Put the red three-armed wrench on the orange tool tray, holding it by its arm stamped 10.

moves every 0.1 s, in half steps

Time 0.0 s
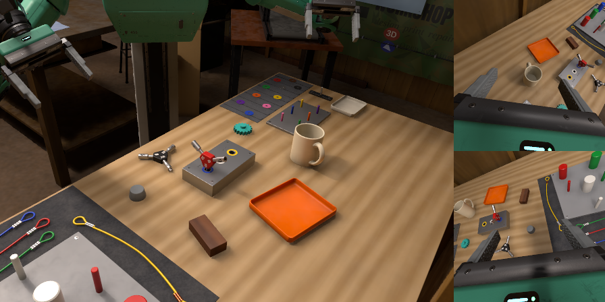C537 R426591413568560458437518424110e342624482 L576578478497563422400501504110e603595594

R499498502500500500480 L499498502
R503500502503500500500
R509504505507502498500
R523510510515502494500
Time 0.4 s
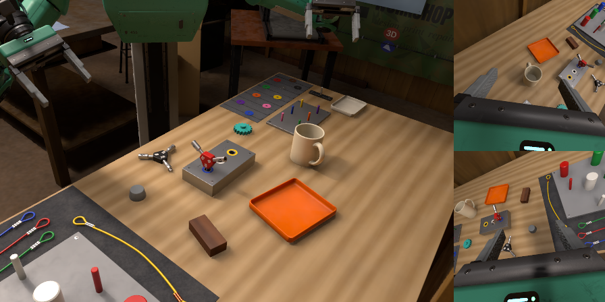C537 R427592414568561460437522426090e342624482 L576578478497563422400501504110e603595594

R536518512525504491500
R545524514531506489500
R551528516534506488500
R551528516536506490500 L498498503
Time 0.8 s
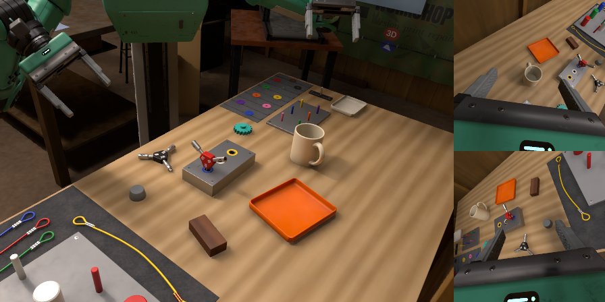C537 R438598416572563472437544436090e350627479 L576578478497563422400501504110e603595594

R551530519537506488500
R549532518537506488500e550526501
R549532518535506487500
R549532515535506487500
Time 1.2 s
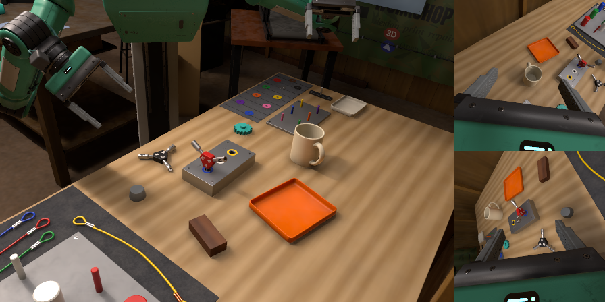C537 R449605420577562486439565454090e360632479 L576578478497563422400501504110e603595594

R548534517537504488500
R548534517537504488500
R546534515535506487500
R546532515534506488500
